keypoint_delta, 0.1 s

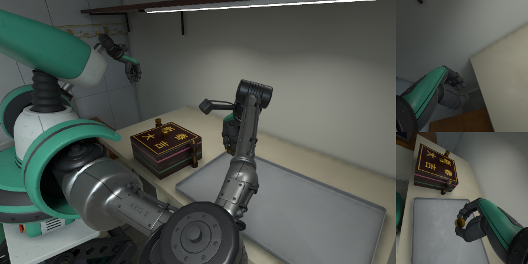R 87 351 573, 1 100 -1, -14 1 99, 19, tips 15 30 124, 24 64 125, 7 64 125, -10 43 56, -22 42 51. L -333 284 1157, 1 100 1, -60 1 -80, 18, tips 15 -30 124, 21 -63 125, 4 -63 125, -12 -64 121, -28 -65 109. Base. Camera 529, -1 46 89, 100 3 0

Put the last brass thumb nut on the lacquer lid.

R469500548504501519492500484t502520493i498489497m500490496r500500500l500500500 L500500500500500501500500501t500501500i500500500r500501500l500500500 B500500500
